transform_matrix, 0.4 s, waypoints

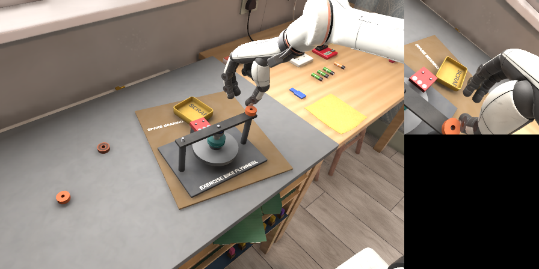R 616 33 143, 0 0 -100, 98 20 0, 33, tips 21 44 174, 34 98 178, 9 98 178, -14 57 94, -30 56 84. Base. Camera 125 488 641, 59 -40 -70, -50 -86 7
matrix: -0.203 0.979 0.003 0.616 0.979 0.203 0.004 0.033 0.003 0.003 -1.000 0.143; gripper: 0.033; thumb: 0.021 0.044 0.174; index: 0.034 0.098 0.178; middle: 0.009 0.098 0.178; ring: -0.014 0.057 0.094; little: -0.030 0.056 0.084
base: 0.000 0.000 0.000

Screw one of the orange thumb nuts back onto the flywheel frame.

matrix: -0.207 0.978 0.004 0.582 0.978 0.207 0.002 0.040 0.002 0.004 -1.000 0.142; gripper: 0.045; thumb: 0.019 0.031 0.177; index: 0.034 0.099 0.178; middle: 0.009 0.099 0.178
